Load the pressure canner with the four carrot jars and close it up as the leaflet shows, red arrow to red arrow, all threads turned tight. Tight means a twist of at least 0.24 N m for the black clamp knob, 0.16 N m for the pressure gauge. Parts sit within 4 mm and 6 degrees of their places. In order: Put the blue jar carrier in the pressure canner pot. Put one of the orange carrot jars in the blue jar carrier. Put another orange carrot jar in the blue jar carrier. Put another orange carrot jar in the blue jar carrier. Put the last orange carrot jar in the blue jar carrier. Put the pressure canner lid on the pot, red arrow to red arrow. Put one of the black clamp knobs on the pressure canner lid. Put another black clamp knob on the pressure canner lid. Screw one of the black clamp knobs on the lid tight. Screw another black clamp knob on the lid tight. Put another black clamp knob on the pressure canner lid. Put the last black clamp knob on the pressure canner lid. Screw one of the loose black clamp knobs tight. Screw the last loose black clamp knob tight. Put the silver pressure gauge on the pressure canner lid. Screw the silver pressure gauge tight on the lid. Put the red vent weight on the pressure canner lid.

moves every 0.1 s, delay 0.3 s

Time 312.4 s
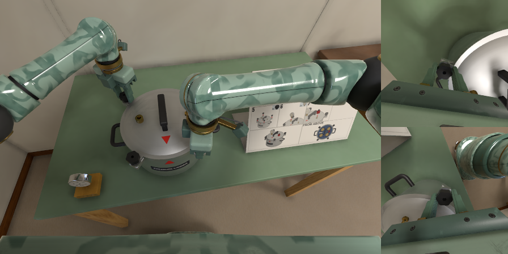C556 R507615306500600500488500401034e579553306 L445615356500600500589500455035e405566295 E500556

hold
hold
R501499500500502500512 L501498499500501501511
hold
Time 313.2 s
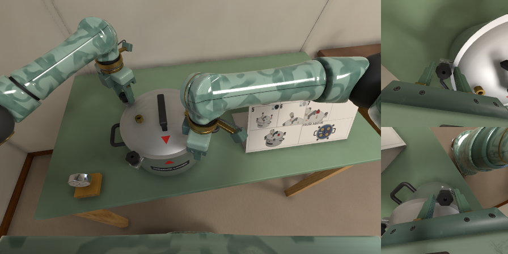C556 R507615307500600500473500404046e579552306 L445615356499600501582501442046e405567296 E500556

R505474503503495500500 L497474493500497500507
R513471507505487500500 L490469480500492500500
R521473513508479500503 L483473468499488500507
R526475516510474500500 L479489459499485500500
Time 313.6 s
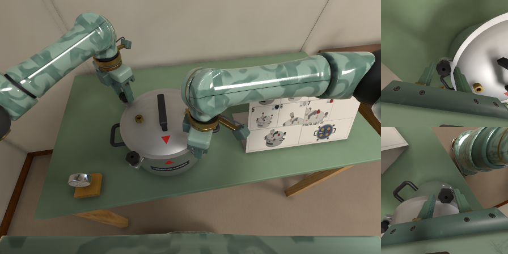C556 R508611307500600501475501403046e579550306 L445611355499600501582501443046e404565295 E500556

R527478517511474499500 L478506455499484500507
R527480517511475498500e531500486 L477516454499484500500
R526479517511475497500e529501485 L476520455499484500506
R527479516511475496500 L477521455499484500500
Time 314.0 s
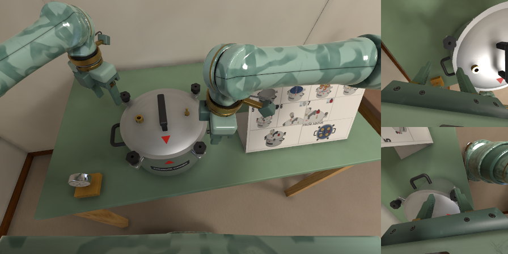C556 R517599313497599513506514401049e589543304 L438603341499600501591501459067e391559289 E500556

R527479516511475495504 L477521455499484500507
R527479517512475494500 L477520456499485500500
R526479517512475493500 L477520456499485500507
R526479517512476492500 L477520457499485500500
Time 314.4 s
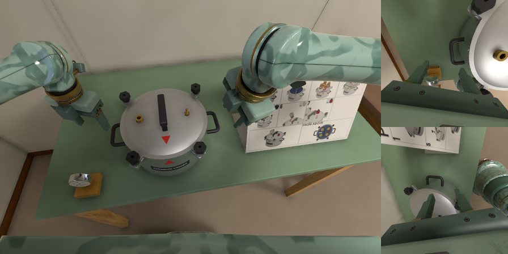C556 R529591320494596528543528414051e602543297 L428612322499600501598501481080e377560274 E500556

R527478517513476491500 L478519459500486500503
R526478516513477490500 L484515467500489500500
R527478516513477489504 L489510477500492500500
R527479517513478489500 L494505489
